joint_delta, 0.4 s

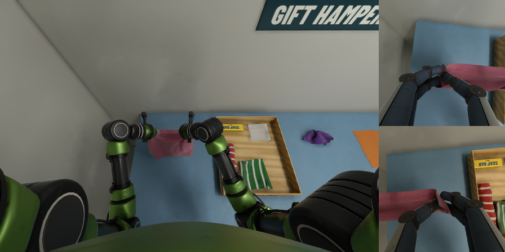R joints -29 -6 126 24 -81 114, 453 -2 301, 42 -1 -91, 0 -100 2, 0, tips 0 -5 143, 12 6 145, -12 5 144. L joints 7 -12 131 44 -97 89, 451 181 300, 42 -2 -91, 1 -100 2, 0, tips 0 6 143, 12 -7 145, -12 -7 145. Torso joints 801. Base. Head 0 60. Camera 99 0 989, 50 0 -87, 0 -100 0

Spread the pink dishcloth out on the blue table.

R539556392532518460500t500507497i500494497m500495498 L487568386490524489500t500495498i500503499m500503499 B500500500 E500500
